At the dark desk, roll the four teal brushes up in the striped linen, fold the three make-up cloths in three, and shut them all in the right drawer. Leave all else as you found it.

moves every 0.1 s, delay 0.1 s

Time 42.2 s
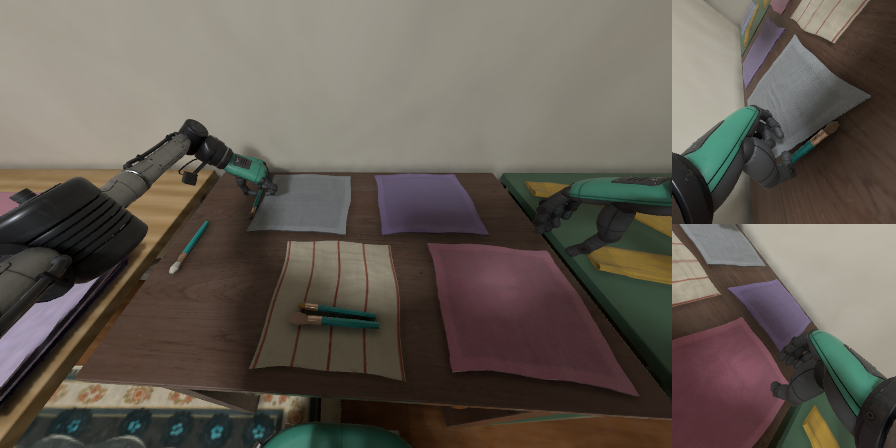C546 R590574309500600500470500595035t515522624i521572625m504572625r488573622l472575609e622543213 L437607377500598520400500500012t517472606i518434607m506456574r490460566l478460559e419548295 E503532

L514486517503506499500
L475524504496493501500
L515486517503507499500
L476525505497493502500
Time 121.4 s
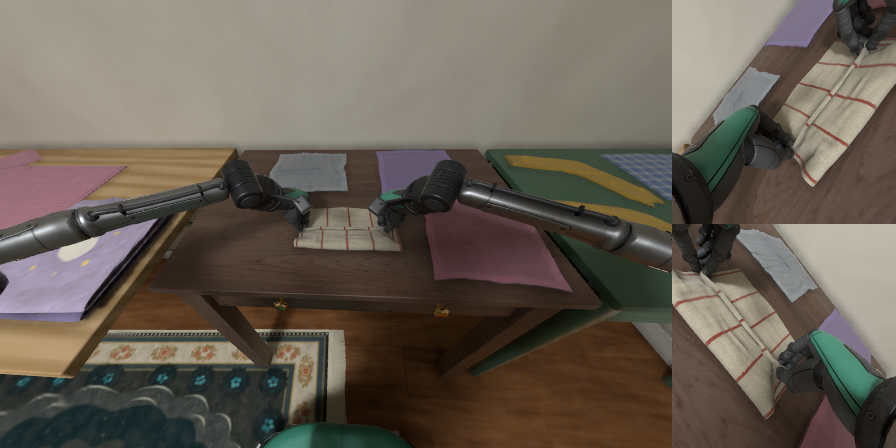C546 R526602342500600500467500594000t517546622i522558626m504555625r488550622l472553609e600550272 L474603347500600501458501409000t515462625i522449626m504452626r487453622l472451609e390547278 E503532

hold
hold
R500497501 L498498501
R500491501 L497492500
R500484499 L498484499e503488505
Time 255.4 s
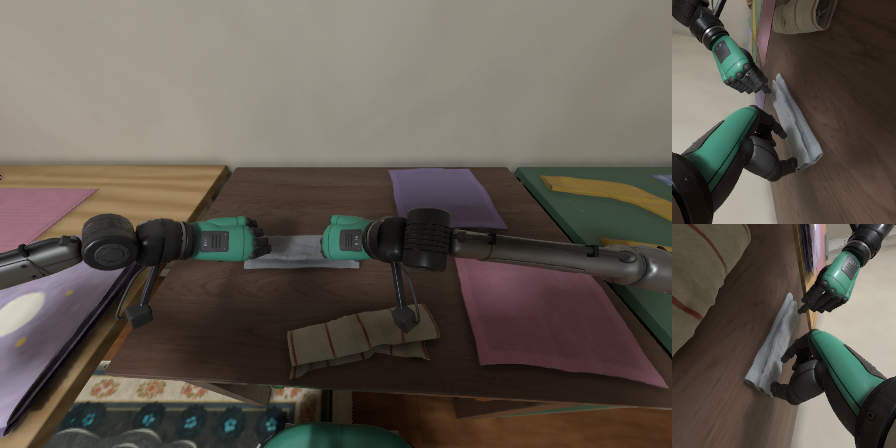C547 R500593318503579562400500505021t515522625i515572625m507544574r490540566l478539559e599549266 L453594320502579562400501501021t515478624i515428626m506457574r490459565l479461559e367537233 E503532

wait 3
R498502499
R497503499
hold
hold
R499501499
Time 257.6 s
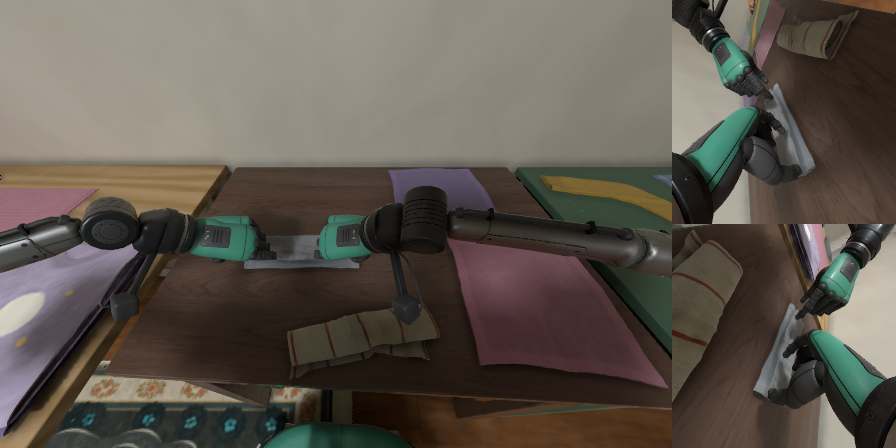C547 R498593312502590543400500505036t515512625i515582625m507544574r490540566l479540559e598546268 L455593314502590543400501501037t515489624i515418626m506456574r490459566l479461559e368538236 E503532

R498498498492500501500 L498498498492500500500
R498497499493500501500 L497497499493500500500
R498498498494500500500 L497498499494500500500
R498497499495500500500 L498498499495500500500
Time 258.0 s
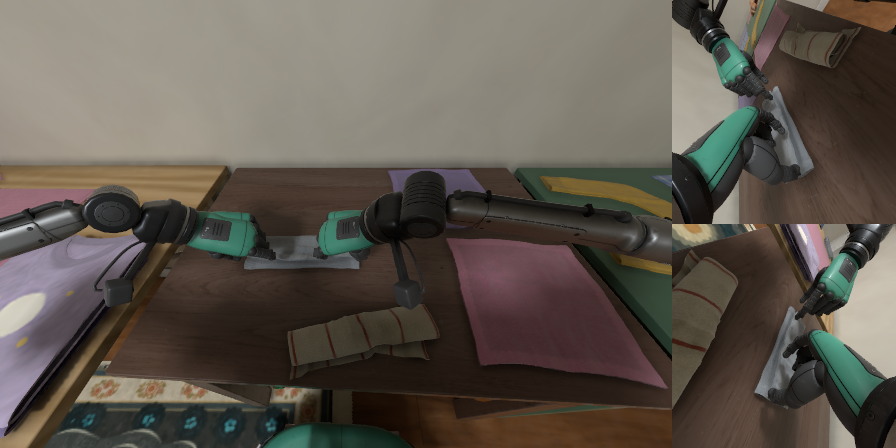C547 R498592311501594533400499505036t515512625i515582625m507544574r490540566l479540559e597544269 L455592313502594534400501501037t515489624i515418626m506456574r490459566l479461559e368539239 E503532

R498498499496500500500 L498499499496500500500
R498499499497500500500 L498500499497501500500
hold
hold
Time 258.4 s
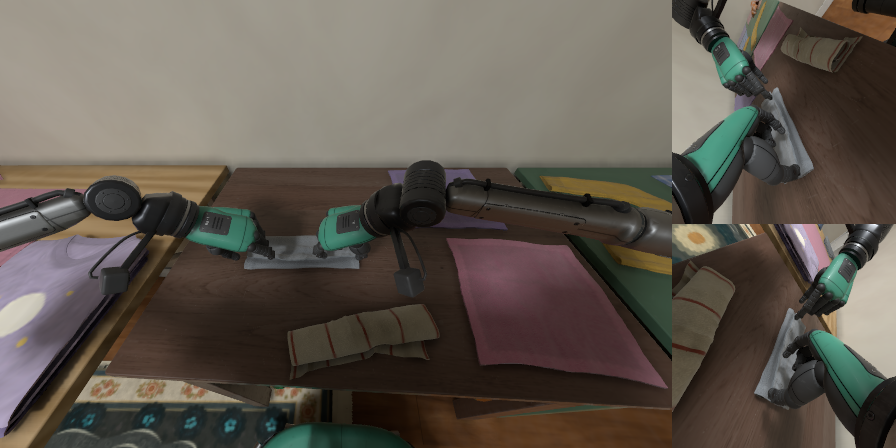C547 R498591311501596528400500505036t515512625i515582625m507544574r490540566l479540559e597543270 L455591313501596528400501501037t515489624i515418626m506456574r490459566l479461559e369540240 E503532

L497501499500500500500
hold
B500498500
B499492500
B497483500
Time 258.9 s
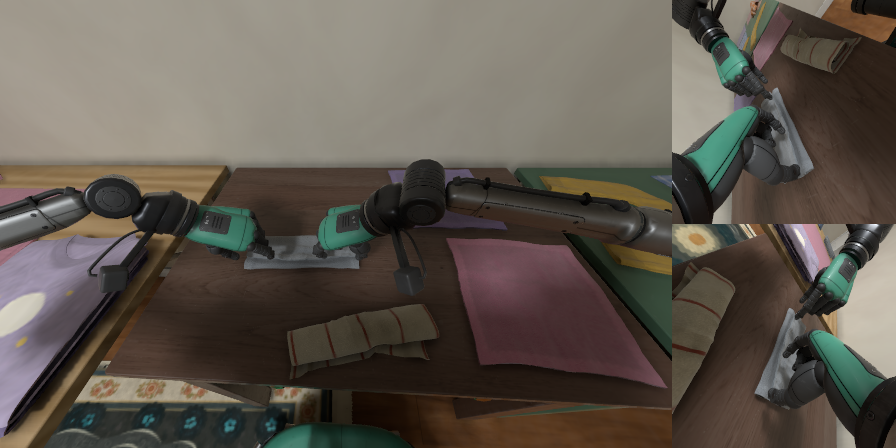C547 R498591311501596528400500505036t515512625i515582625m507544574r490540566l479540559e597543270 L455591313501596528400501501037t515489624i515418626m506456574r490459566l479461559e369540241 E503532

B494474500
B492465500
B491457500
B492449501
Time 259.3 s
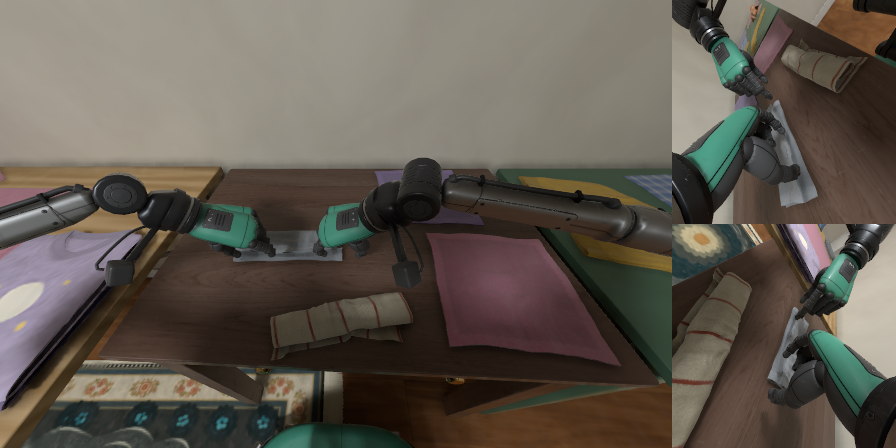C546 R498591316502596529400500505036t515512625i515582625m507544574r490540566l479540559e594544279 L455591318501596529400501501037t515489624i515418626m506456574r490459566l479461559e368541250 E503532

B492444501
B491440501
B489439501
B488438501
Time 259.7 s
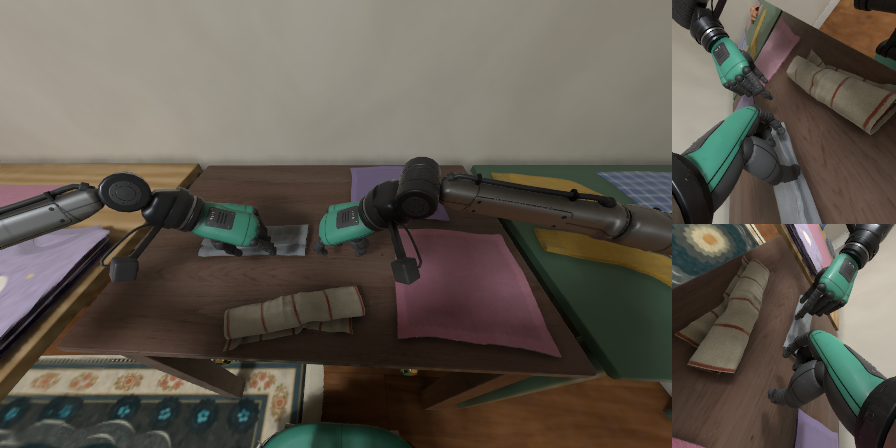C546 R498591316502596528400500505036t515512625i515582625m507544574r490540566l479540559e592544277 L455592318501596528400501501037t515489624i515418626m506456574r490459566l479461559e367541250 E503532

B488439500
L500502501 B490442501
B491447501
B491450500
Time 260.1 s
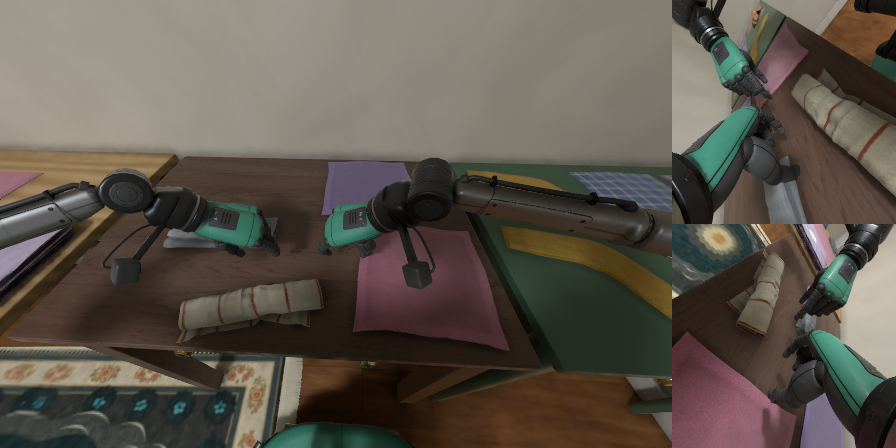C547 R503591312503596527400501505036t515512625i515582625m507544574r490540566l479540559e604542269 L460592314502596527400502501037t515489624i515418626m506456574r490459566l479461559e376540245 E503532

B491454499
B493462500
B495472500
B497482500
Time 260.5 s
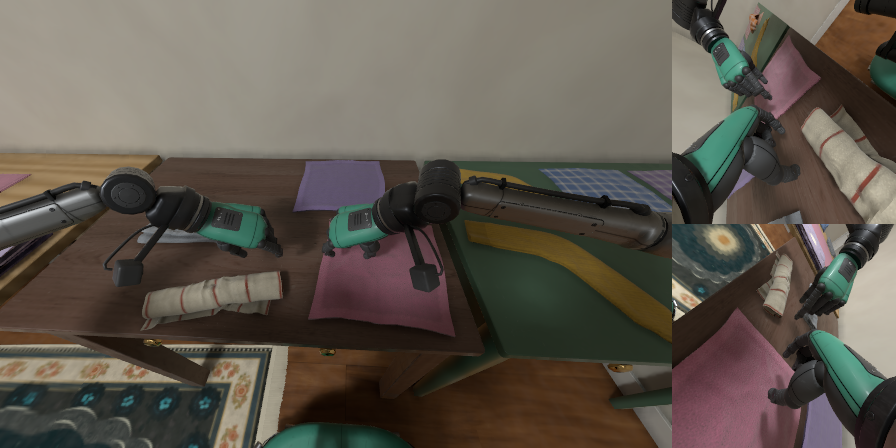C547 R504591313501596528400500505036t515512625i515582625m507544574r490540566l479540559e604542269 L460591315501596528400501502037t515489624i515418626m506456574r490459566l479461559e374540247 E503532

B498491500
hold
hold
hold
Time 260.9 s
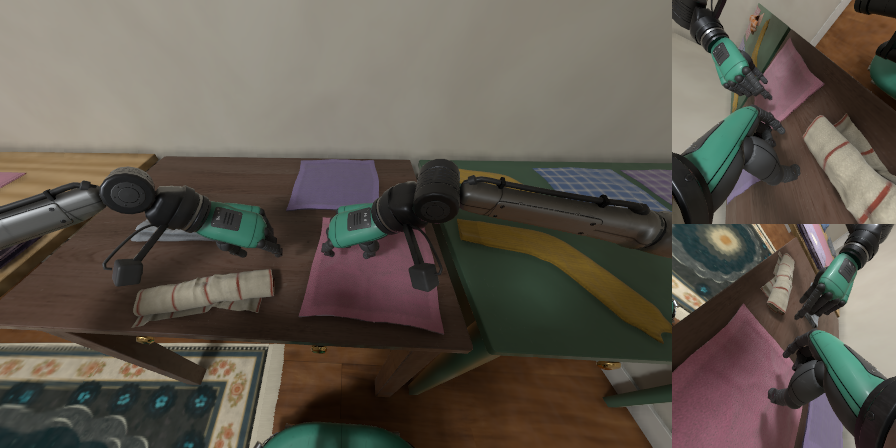C547 R504591313501596528400500505036t515512625i515582625m507544574r490540566l479540559e605542269 L460591315501596528400501502037t515489624i515418626m506456574r490459566l479461559e376540247 E503532

hold
hold
hold
hold
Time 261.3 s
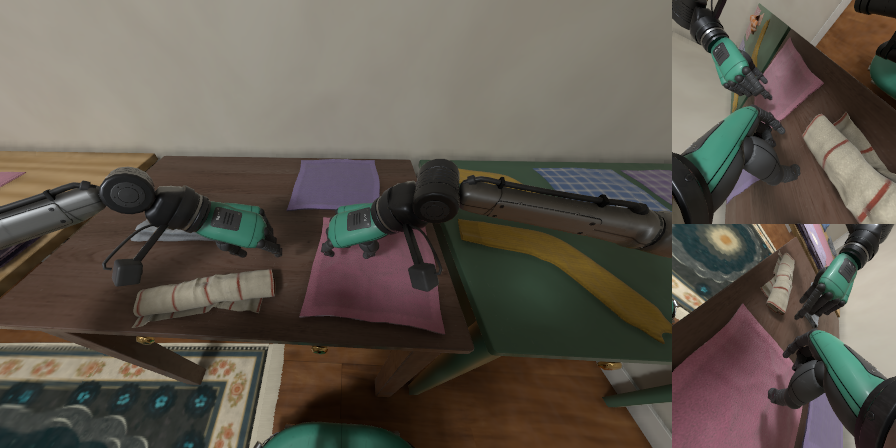C547 R504591313501596528400500505036t515512625i515582625m507544574r490540566l479540559e605542269 L460591315501596528400501502037t515489624i515418626m506456574r490459566l479461559e376540246 E503532

R507499498499500500500t500503500i500499500 L505499499t500498500i500501500
R515499495498501500500t500509500i500493500 L511499497499500500500t500493500i500506500
R524499492497502501500t500512500i500488500 L518498494498500500500t500487500i500512500
R529499489495502501500t500506500i500492500 L522498492498500500500t500493500i500509500
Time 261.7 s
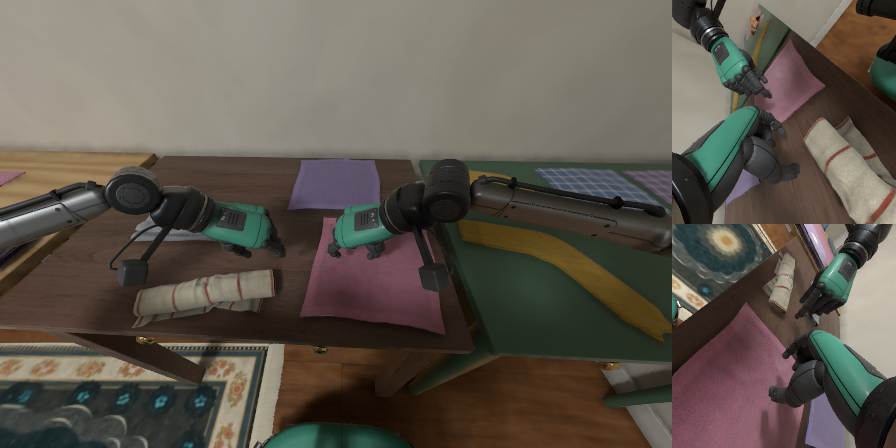C547 R507591312502597526400500506029t515517625i515578625m507544574r490540566l479540559e608542267 L463591314501596527400501502032t515485624i515421626m506456574r490459566l479461559e377541248 E503532

R533498486494503501500t500504499r500500499 L525498489498500500500t500496499
R533498483494503501500t500500499i500499500r500500501 L526498487497500500500t500501500i500503500
R532499480494503501500r500500501 L525499485497500500500t500498500i500503500
R530500479494502501500t500504499i500494499m500500499r500500499l500500499 L524499483497500500500t500497501
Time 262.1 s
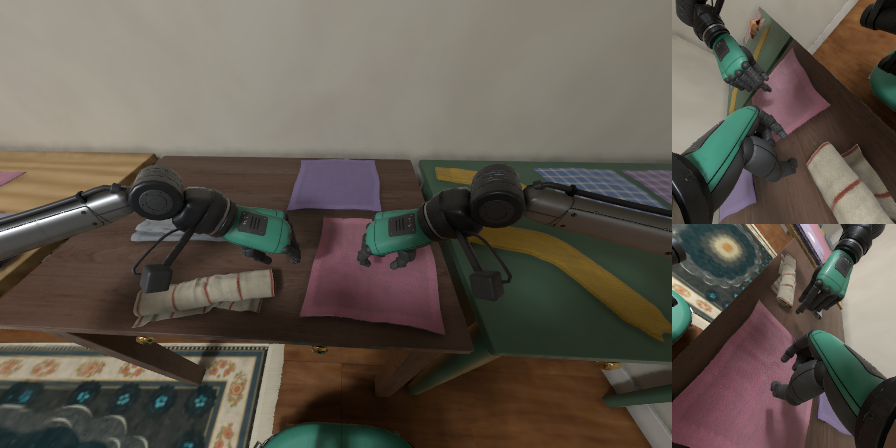C547 R520590306501598519400499510021t515522624i515572625m507544574r490540566l479540559e616541257 L473590309501597523400501501022t515479624i515429626m506456574r490459566l479461559e380543253 E503532

R528501476494502501500t500502501i500497500m499500500r500500499l500499500 L523501480497500500500t500498500i500504499
R526502473494502501500t500502500i500497499 L522502477496501500500t501494499i501508498m500500499r500500499l500500499
R524505470493502500500t500499501i500500501m500500501r500500501l500500501 L521506474496501500500t500499500i499500500m500500501r500501500l501500500
R522508470493502500500t500501500i500498500 L520508472496501500500i500497500m500500501
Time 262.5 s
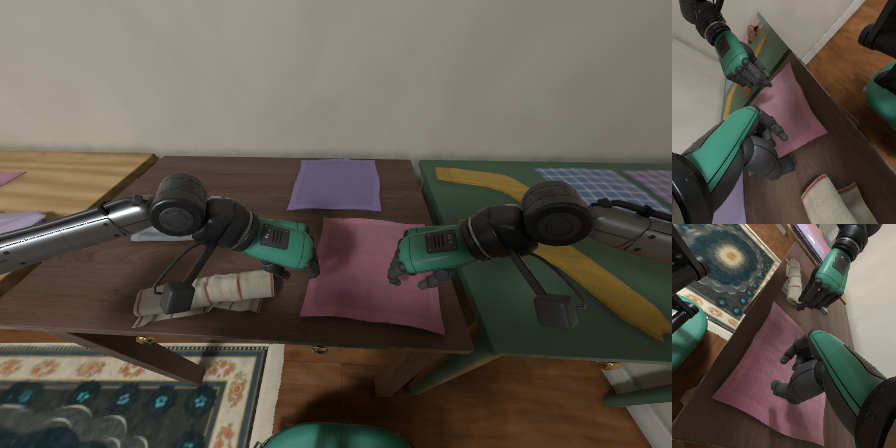C547 R532591295500599511401499513017t515524624i515569625m506544574r490540565l479539559e624539243 L482591301501598518400501502014t516475624i516435624m507457573r490459565l478461559e383545258 E503532

R517511474495502500500t500506499i500494499m500500498r500500499l500501499 L516511476497501500500i499496501r500500501l500500501
R512512480497501500500t500501500i500501500m500500501r499500500l501500500 L511512481497501500500e504504505
R507513487t500499500m500500501r499500500 L506514487e502503502
R504512492500500500500r500500501l500500501 L503512493
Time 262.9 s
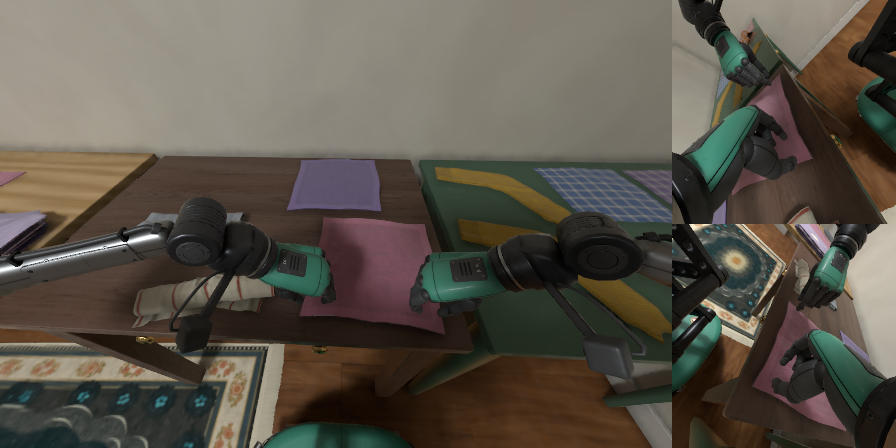C547 R538595286500600505401500515013t515527624i516567625m506544574r490540566l479539559e627537231 L488596292501599514400500503018t515476625i515431625m507456575r490460566l478461560e385548261 E503532

R501507496 L502508496
R500503498
hold
hold
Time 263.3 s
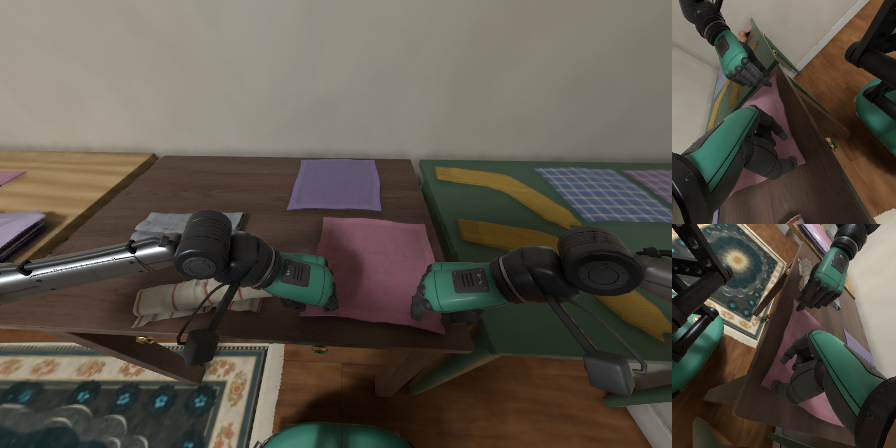C547 R539598284500600505401499515017t515525624i516570625m506544575r490540566l479539560e628537228 L489598290501599514400501503018t515476625i515431626m507456575r490460566l478461560e385549261 E503532

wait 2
R500499500
R502498501 L500499501
L500499502
R502498501
L501499500
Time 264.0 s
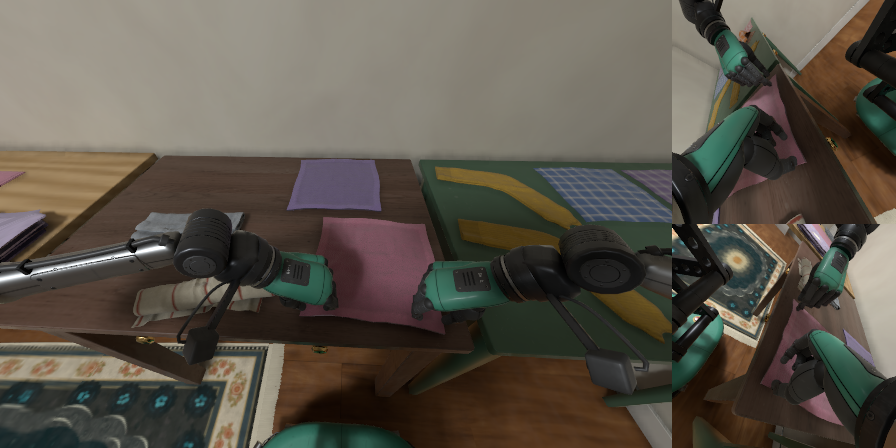C547 R539597284500600505401499515017t515525624i516570625m506544575r490540566l479539560e628537228 L489598291501599514400501503018t515476625i515431626m507456575r490460566l478461560e385549261 E503532

hold
hold
R499503499499501500500 L499502500500499500500
R498506498498502500500 L499505500500498499500
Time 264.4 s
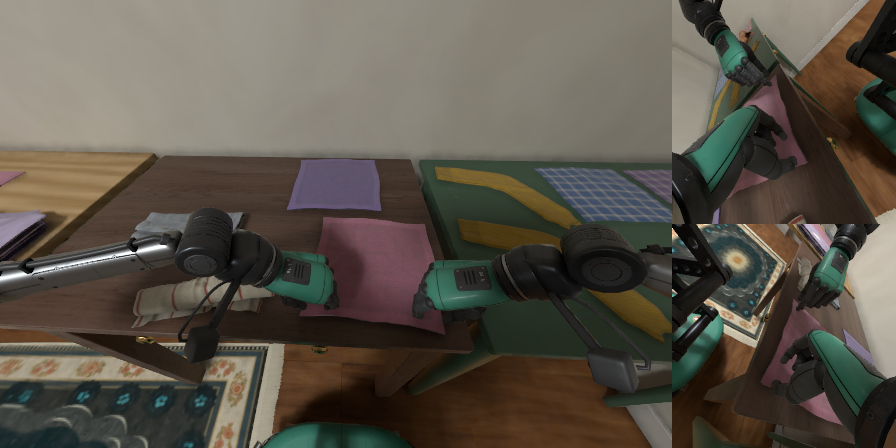C547 R539597284500600505401499515017t515525624i516570625m506544575r490540566l479539560e628537228 L489598291501599514400501503018t515476625i515431626m507456575r490460566l478461560e385549261 E503532

R498507498498503500500 L500506499500497499500
R498507498498503500500 L500506499500497498500
R498506498497502500500 L500506499
R498506498497502500500 L500506500500498499500
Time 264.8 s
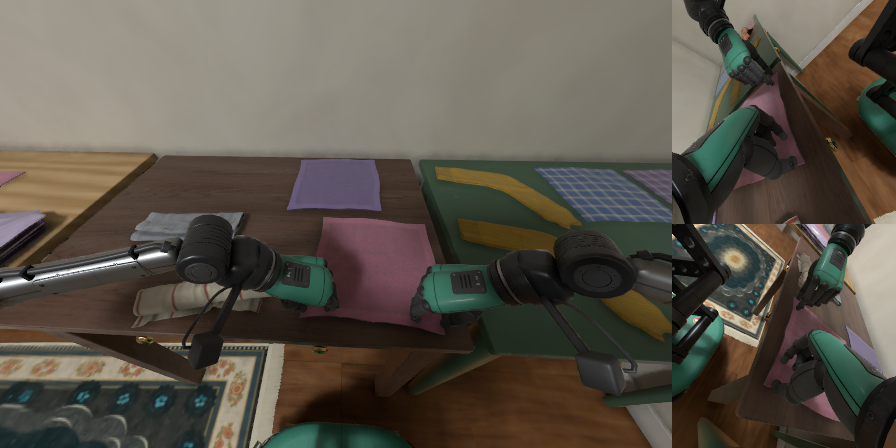C547 R539600284500600502402500518017t515525624i516570625m506544575r490540566l479539560e628538229 L489600291502599514400502500018t515476625i515431626m507456575r490460566l478461560e385549260 E503532

R499504499 L500503500
hold
Ri499500500
hold
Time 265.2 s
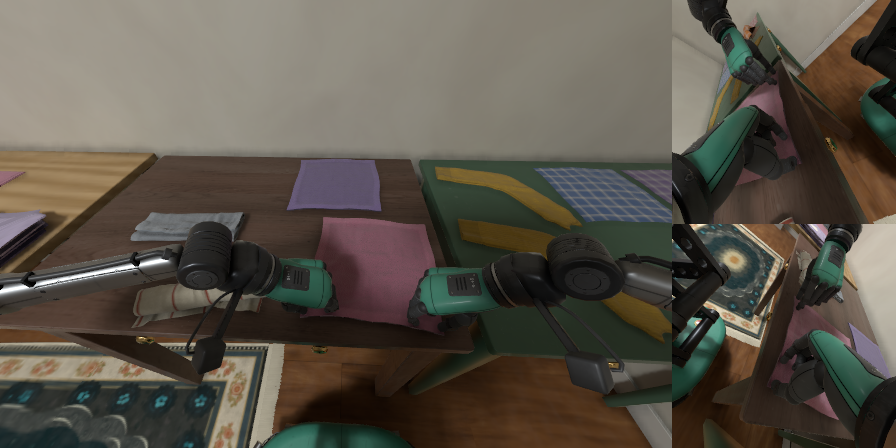C547 R538601283500600500402500520017t515525624i515569625m506544575r490540566l479539560e627539230 L489602291503599514400503498018t515476624i515431625m507456575r490460566l478461560e384550259 E503532

hold
R500502500t500499501 L500501500
R501503500
R501503500
L500501500
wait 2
R499503500t501504500i500498500 L502501500t501496500i501504500
R498503501t500506500i500496500 L503501501t500494500i500506500
R497503501i500496500 L504501501
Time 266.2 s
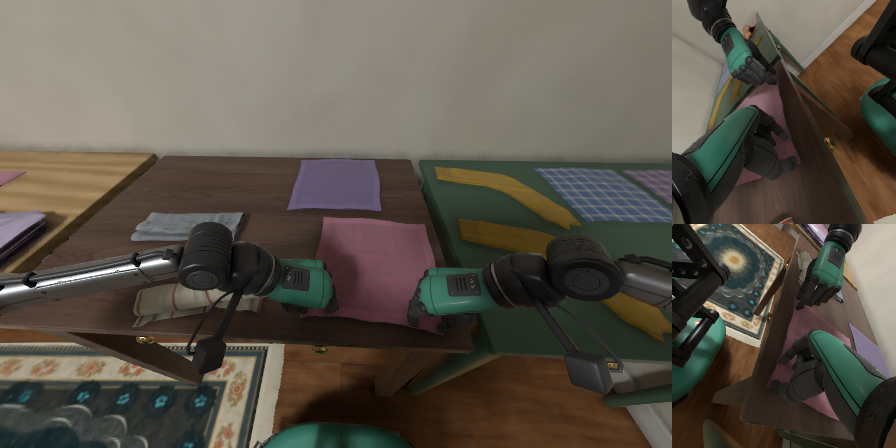C547 R538602283500600500402500520017t515524625i515568625m506544575r490540566l479539560e628539230 L489602291503599514400503498017t515475624i515431626m507457575r490460566l478461560e385550259 E503532

R497503501t500507499i500496500 L503501501t500495500i500506500
R497503501t500507499i500496500 L503501500t501495500i501506500
R497503501i501496500 L504501500i501506500
R497503501t501505500i501496500 L504501500t501495500i501507500
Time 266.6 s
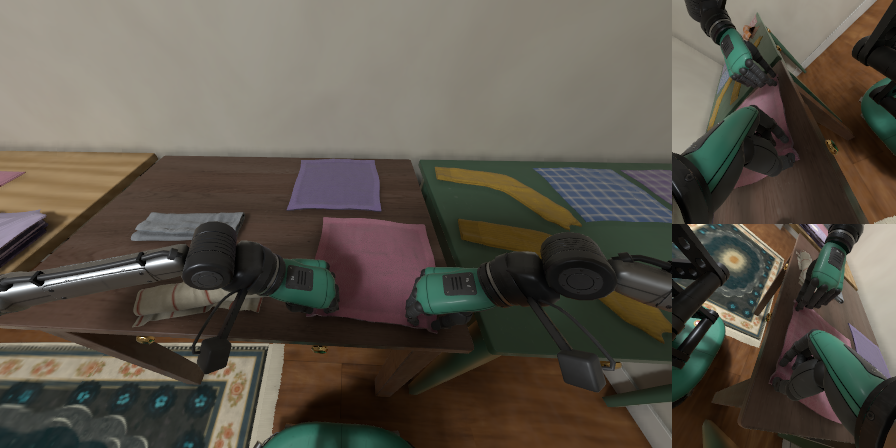C547 R537602284500600500402500520008t514531624i515563625m506544575r490540566l479539560e627539231 L491602291503599514400503498008t514469625i515438626m507456575r490460566l478461560e385551261 E503532

R497503501t501504500i501497500 L504501501t501495500i501507500
R497503500t501504500i500497500 L503501500t501495500i501507500
R497503500t501505500i500497501 L503501500t500495500i501508499
Rt500505500 L502501500t500494500i501508498
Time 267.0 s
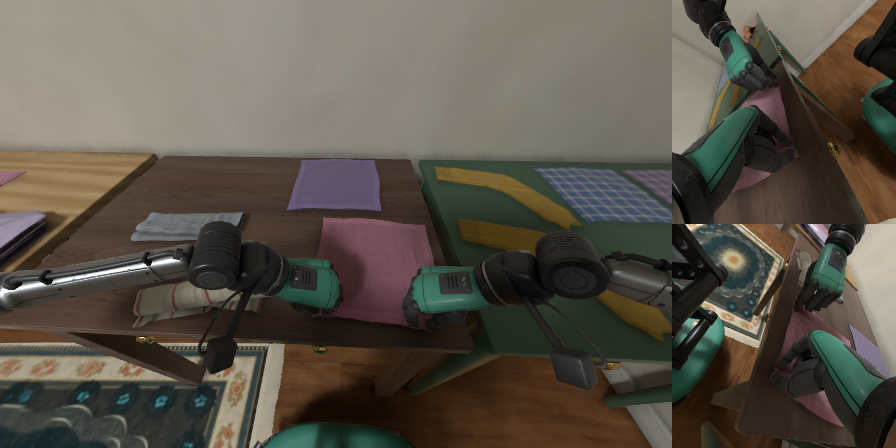C547 R536602284500600500402500520002t515535625i516558625m506544575r490540566l479539560e627540233 L492602291503599514400503498000t515464625i516445626m507456575r490460566l478461560e386551262 E503532

Rt500505500i500497501 Lt500493499
Rt500506499i500495500 Lt500494498
Rt501507499i501494499 Lt501489496i502510496m500500498r500500498l501500498
Rt500503499i501493498 Lt502485495i503515495m500500497r500500497l501500497
